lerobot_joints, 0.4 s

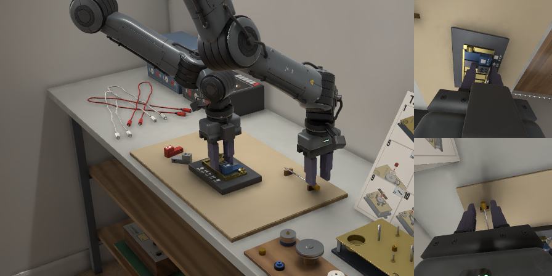R joints 15 11 -19 51 -30 -58 -48, 440 -229 56, 0 0 -100, -100 0 0, 35. L joints 5 -1 -52 63 -9 -67 -30, 284 -38 66, 0 0 -100, -100 0 0, 32. Torso joints 786. Base. Camera -456 -1271 807, 45 79 -42, 86 -51 -5
{"right_j1.pos": 15.0, "right_j2.pos": 10.9, "right_j3.pos": -19.3, "right_j4.pos": 50.5, "right_j5.pos": -29.6, "right_j6.pos": -58.0, "right_j7.pos": -47.8, "right_grip.pos": 37, "left_j1.pos": 5.0, "left_j2.pos": -1.0, "left_j3.pos": -51.9, "left_j4.pos": 63.3, "left_j5.pos": -8.9, "left_j6.pos": -67.0, "left_j7.pos": -30.2, "left_grip.pos": 34, "t1.pos": 786.2, "forward.pos": 0.0, "left.pos": 0.0, "turn_left.pos": 0.0}

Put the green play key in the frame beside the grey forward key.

{"right_j1.pos": 15.0, "right_j2.pos": 10.9, "right_j3.pos": -19.3, "right_j4.pos": 50.6, "right_j5.pos": -29.6, "right_j6.pos": -58.0, "right_j7.pos": -47.8, "right_grip.pos": 37, "left_j1.pos": 1.7, "left_j2.pos": 3.0, "left_j3.pos": -45.9, "left_j4.pos": 72.1, "left_j5.pos": -10.5, "left_j6.pos": -70.8, "left_j7.pos": -33.7, "left_grip.pos": 34, "t1.pos": 786.0, "forward.pos": -0.1, "left.pos": 0.0, "turn_left.pos": 0.0}
